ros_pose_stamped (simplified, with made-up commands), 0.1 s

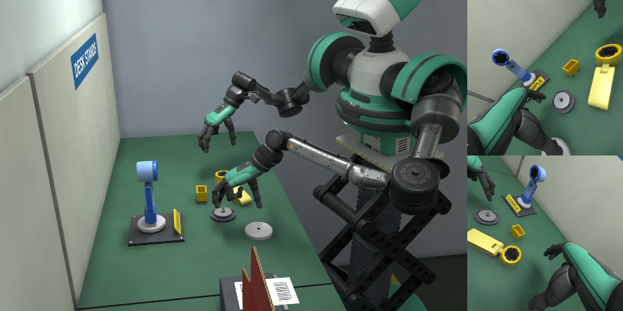R 441 -261 116, -1 -1 -100, 99 11 -1, 89, tips 15 -5 124, 24 99 125, 6 99 125, -10 40 66, -21 39 59. L 501 39 66, 1 -1 -100, -88 47 -1, 96, tips 15 10 124, 24 -103 125, 7 -103 126, -10 -40 62, -22 -40 56. Base. Camera 916 1002 666, -35 -85 -40, -92 39 -1
right_pose: {position: {x: 0.4409, y: -0.2607, z: 0.1158}, orientation: {x: -0.668, y: -0.744, z: 0.008, w: 0.002}}
right_gripper: {position: 0.0890}
right_thumb: {thumb_x: 0.0151, thumb_y: -0.0054, thumb_z: 0.1242}
right_index: {index_x: 0.0241, index_y: 0.0986, index_z: 0.1254}
right_middle: {middle_x: 0.0059, middle_y: 0.0987, middle_z: 0.1249}
right_ring: {ring_x: -0.0095, ring_y: 0.0404, ring_z: 0.0655}
right_little: {little_x: -0.0214, little_y: 0.0390, little_z: 0.0592}
left_pose: {position: {x: 0.5011, y: 0.0386, z: 0.0664}, orientation: {x: 0.516, y: -0.856, z: 0.006, w: 0.001}}
left_gripper: {position: 0.0960}
left_thumb: {thumb_x: 0.0152, thumb_y: 0.0099, thumb_z: 0.1237}
left_index: {index_x: 0.0238, index_y: -0.1031, index_z: 0.1252}
left_middle: {middle_x: 0.0066, middle_y: -0.1034, middle_z: 0.1256}
left_ring: {ring_x: -0.0099, ring_y: -0.0405, ring_z: 0.0617}
left_little: {little_x: -0.0219, little_y: -0.0397, little_z: 0.0561}
base: {forward: 0.0000, left: 0.0000, turn_left: 0.000}

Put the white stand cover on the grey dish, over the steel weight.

right_pose: {position: {x: 0.4409, y: -0.2607, z: 0.1161}, orientation: {x: -0.668, y: -0.744, z: 0.008, w: 0.001}}
right_gripper: {position: 0.0889}
right_thumb: {thumb_x: 0.0152, thumb_y: -0.0053, thumb_z: 0.1242}
right_index: {index_x: 0.0240, index_y: 0.0985, index_z: 0.1254}
right_middle: {middle_x: 0.0059, middle_y: 0.0989, middle_z: 0.1249}
right_ring: {ring_x: -0.0095, ring_y: 0.0401, ring_z: 0.0648}
right_little: {little_x: -0.0213, little_y: 0.0390, little_z: 0.0593}
left_pose: {position: {x: 0.4842, y: 0.0797, z: 0.0635}, orientation: {x: 0.505, y: -0.863, z: 0.005, w: 0.003}}
left_thumb: {thumb_x: 0.0153, thumb_y: 0.0104, thumb_z: 0.1236}
left_index: {index_x: 0.0237, index_y: -0.1032, index_z: 0.1254}
left_middle: {middle_x: 0.0065, middle_y: -0.1042, middle_z: 0.1255}
left_ring: {ring_x: -0.0099, ring_y: -0.0406, ring_z: 0.0632}
left_little: {little_x: -0.0216, little_y: -0.0399, little_z: 0.0569}
base: {forward: 0.0001, left: -0.0001, turn_left: 0.000}
